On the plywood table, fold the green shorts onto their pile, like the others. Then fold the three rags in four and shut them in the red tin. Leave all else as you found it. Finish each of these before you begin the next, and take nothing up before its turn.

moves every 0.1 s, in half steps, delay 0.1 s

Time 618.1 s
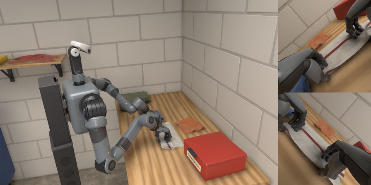C522 R525709551504600504592495539029t516520624i525566624m506566624r486561621e444689477 L517709596504600499400504493022t517474624i525435624m506436624r486439621e423642653

R508510501i500496500m500495500r500495500 L508506501t500494499i500504500m500504500r501506500
R510510503t500509499i499494500m500495500r501494500 L508506501500500498500t500493499i500505500m500505500r501506500
R511508505m500495500r501494500 L508506503t500494500i499506500m500505500r501506500
R508508503500500498500t500507500i500495500m500495500r501494500 L506506503500500498500t500495500m500504500r501506499
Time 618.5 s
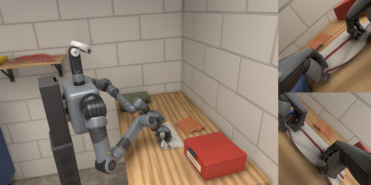C522 R527709552505600504592493539018t517526624i525561625m506559625r487554621e445689477 L518709597505600499400505493011t516468623i525440625m506441624r487446621e423643652

R506508501501500496500t500506500i499494500m500495500r501494499 L504506501500500498500t500495500i500505500m500504500r500506499
Rt500506500i499495500m500495500 L502506502t500494500i499506500m500505501
Rt500508500i499494500m500495500 Lt500493499i499507499m500504500r500502500
Rt500509499i499493499m500495500r500499500 Lt500493500i499507499m500505500
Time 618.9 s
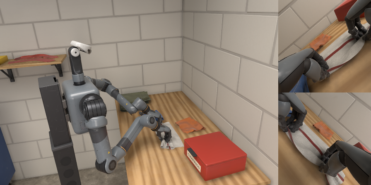C522 R527709552507600505592491539009t516529624i524555625m506554625r487548621e444689477 L519709597507600498400507493002t516465624i524446626m506446625r487453621e423643652

Rt500510499i499493499m500494500 Lt500492499i500506498m500506499
Rt501513496i499493497m500496498 Lt501496499i500503499m500504500
Rt503528490i499485494m500492496 Lt502481493i499510496m500506497
Rt505542480i498477489m500487493 Lt505467484i499517492m500509494
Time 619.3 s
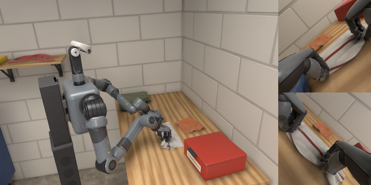C522 R528709552508600505592491539003t517532625i524550625m506551625r487548621e444689477 L519709597507600498400507493000t516462625i524451624m506449625r487453621e423643652

Rt506545477i498476488m500487493 Lt507458476i498522488m500513492
Lt508462478i498523488m500510494
Ri498476487
Rm500486493 L502504502
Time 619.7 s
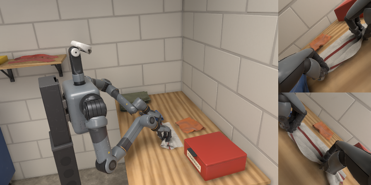C522 R528709553508600505592491539000t517535624i524550625m506551625r487548621e444689477 L519709597507600498400507493000t515456622i524451624m506451624r487453621e423643652

R500502498 L502498502t508465479
R500494498m500486492 L500488502
R502486500 L500482500e503484506
R500480500 L500478498
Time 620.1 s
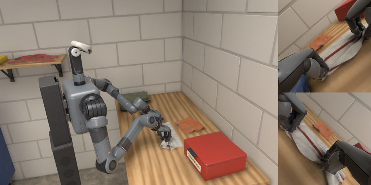C522 R528708552507600505592492539000t517536624i524551625m506551626r487547621e445689477 L519708597506600498400506493000t514455622i524452624m506451624r487453621e423642653

R498478500 L500478500
R498480500 L500480500
R500480500 L500480500
R502480500 L500480500
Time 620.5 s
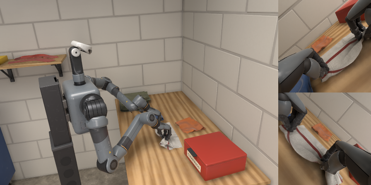C522 R528704552507600505592491539000t517536624i524551625m506551626r487548621e446689478 L519703597506600498400506493000t514455622i524452624m506450624r487453621e423639654

R500486500 L500488500t508465479
hold
R500500500 Lt504491497i500504498m500502499r500496500
L500500500
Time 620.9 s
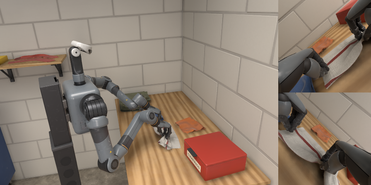C522 R528701552507600505592491539000t517536624i524551625m506551626r487548621e447689478 L519701597506600498400506493000t514455622i524452624m506450624r487453621e423638654

Lt504484493i499509495m500504497
Lt504480491i499512494m500506497
Lt504480490m500505497
Lt504482491i499511495
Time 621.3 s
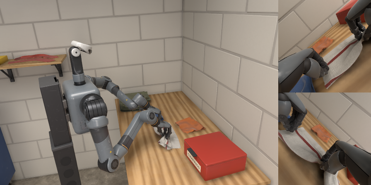C522 R528701552507600505592491539000t517536624i524551625m506551626r487548621e447689478 L519701597506600498400506493000t515455622i524449624m506449624r487449621e423638654

Lt502489495i499507497m500503498
R500498500 L498500498t502493496i500504498m500501499r500498500
R498492500 L495502495t501506499i501493501m500491501r499490501
R496486499 L491502491t500522501i502479502m500480502r498482501
R496484499 L490502489t500528501i502475501m500475501r498479500
R498484500 L490502489500500498500t500522501m500482500r499486499
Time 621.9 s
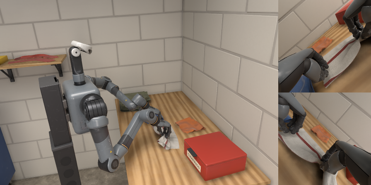C522 R527699552507600505592491539000t517536624i524551625m506551626r487548621e447689479 L518701595506600498400506493024t515473623i525432626m506432626r486433622e423639654

R498484500 L490504489t500511500m500492499r499492499
R498486498 L490504489i500498500
R498486498 L490502489t501500501
R496486499 L490502489i500501500
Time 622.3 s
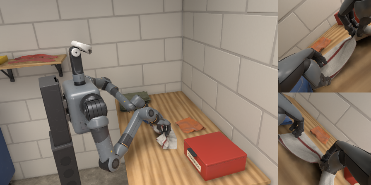C522 R527696552507600505592491539000t517536624i524551625m506551626r487547621e448689479 L516702593507600498401507493043t515483623i526423626m506424625r485425621e422640654

R496484501 L490502489i500501499m500501500
R498486500 L493502491
Lt501499500i500501499
hold
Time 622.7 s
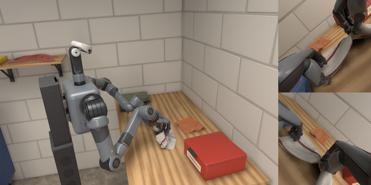C522 R526693552507600505592491539000t517536624i524551625m506551626r487547621e449689480 L514703591507600498401507493041t517482623i526425624m506425625r485425621e422641653

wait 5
L497510492
L494520485502502500500
L494524483
L494522485500502500500e505510493
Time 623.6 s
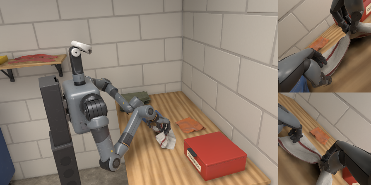C522 R526693552507600505592491539000t517536624i524551625m506551626r487547621e449689480 L513705589507600499400507494040t517482623i526425624m506425625r485425621e423644652

L497518490e503506496
L497514496e500506498
L500512498e498506498
L500510500
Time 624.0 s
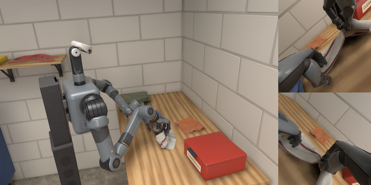C522 R526693552507600505592492539000t517536624i524551625m506551626r487547621e449689480 L513709588507600499400507494041t517482623i526425624m506425625r485425621e423645651

L500508500t500499500
hold
hold
hold
L502508502500500498500t500496501i500504501m500505500r500504500
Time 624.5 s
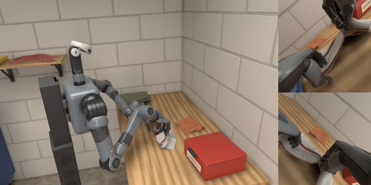C522 R526693552507600505592491539000t517536624i524551625m506551626r487547621e449689480 L513709587507600499400507494041t516482623i526425624m506425625r485425621e423645651

L504508501t500495500i500504500
L506508501i500505500m500505500r500504500
L508508503501500496500t501493500i499506500m500505500r500504500
L510508503t501494500m500505500r500504500
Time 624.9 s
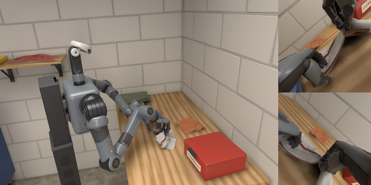C522 R526693552507600505592491539000t517536624i524551625m506551626r487547621e449689480 L514709587508600499400508495034t516481624i526431625m506431625r485429621e424645651

L508508503499498496500t501494500i500505500m500506500r500504500
L508510503499498496500t501493500i499506500m500506500r500504500
L506510503501500494500t501492500i499506500m500506500r500504500
L506510503501500494500i499506500m500506500r500504500
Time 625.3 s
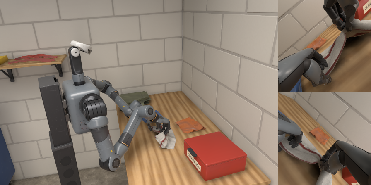C522 R526693552507600505592491539000t517536624i524551625m506551626r487547621e449689480 L515709587511599499401511495025t516479624i525438625m506438625r486434621e423646651

L506510503501500494500t500491500i499506500m500506500r500504500
L508510503t500491499i499506500m500506500r500504500
L508510503500498500500t500491499i499506500m500506500r500504500
L508510503500498498500t500491499i499507499m500506499r500504500
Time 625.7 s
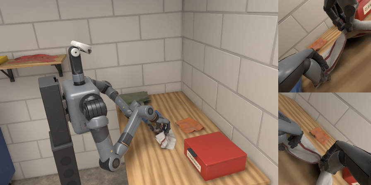C522 R526693552507600505592491539000t517536624i524551625m506551626r487547621e449689480 L516709587512599499401512494011t516472624i524445625m506445625r486439621e424647650

L506508503501500496500i499507499m500506499r500504500
L502508502501500496500t500494500i499506499m500506500r500504500
L502508502t500494500r500504500
Lt501493500r500504500
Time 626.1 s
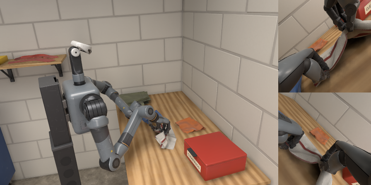C522 R526693552507600505592491539000t517536624i524551625m506551626r487547621e449689480 L517709587515599499401515494001t516468625i524450625m506451625r487444621e423647650

Lt501495499i500501500m500502499r500505500
Lt502480493i499510496m500506497r501507500
Lt504465485i498519491m500510494
Lt507455476i498524487m500513492
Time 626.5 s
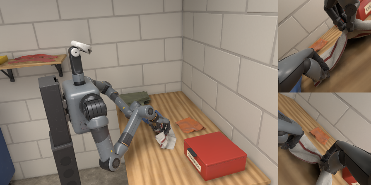C522 R526693552507600505592491539000t517536624i524551625m506551626r487547621e449689480 L517709587515599499401515494000t516467625i524452624m506452625r487451621e423648650

hold
hold
hold
R502496500498502502500 L501490504500500502500
R504490499 L501474504501498506500
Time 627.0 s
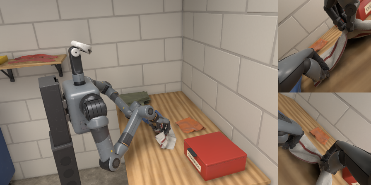C522 R526693552507600505592492539000t517536624i524551625m506551626r487547621e449689480 L517709587515599499401515494000t516466624i524451624m506452625r487452621e423647650

R504488499498502502500 L501460504501498506500e513468508
R504488499498500502500 L498458502501500506500
R504488499496500503500 L498456502501500506500
R502488498496502503500 L500458502501498508500
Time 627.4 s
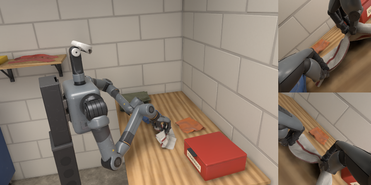C522 R527691552505600503592494538000t517536624i524551625m506551626r487547621e452689482 L517701588510599500401510494000t516466624i524451624m506452625r487452621e425641652

R504488499498502502500 L500458502501498508500
R504486499498502502500 L500458500501500506500
R504476499 L503456504501500506500
R504464499498500502500e530494512 L507454505
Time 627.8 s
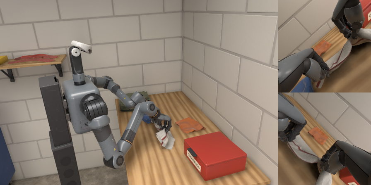C522 R528688551503600501593496537000t517536624i524551625m506551626r487547621e455688485 L517692589506600500400506493000t516466624i524451624m506452625r487452621e427635653

R506458499e543490502 L509452505500498502500
R506458499498502502500e550486495 L509452505501498504500
R506458501e543486504 L509452505
R506458501500500502500 L509450505500500502500
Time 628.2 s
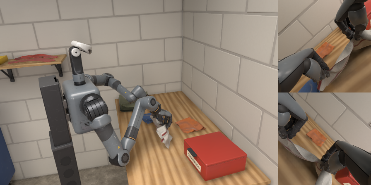C522 R529679551502600500593498537000t517536624i524551625m506551626r487547621e464686485 L519681590503600500400503491000t516466624i524451624m506452625r487452621e429630654

R504460501500500502500 L507452505499500504500e506468503
R504458501498502502500 L509452505e510464501
R506458499498502502500 L509452505500498502500e510472499
R506462499 L509454505500498502500
